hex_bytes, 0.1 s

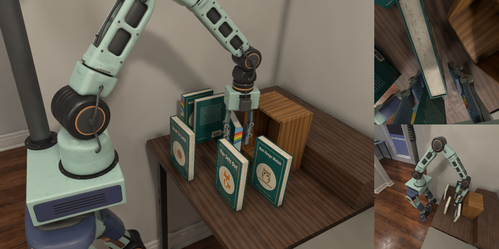R 174 610 908, -1 100 0, 99 1 15, 52. Base. Camera 752, 1 53 85, 100 -2 0

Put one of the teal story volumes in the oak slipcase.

7FE7FB8148008008009FC800800800
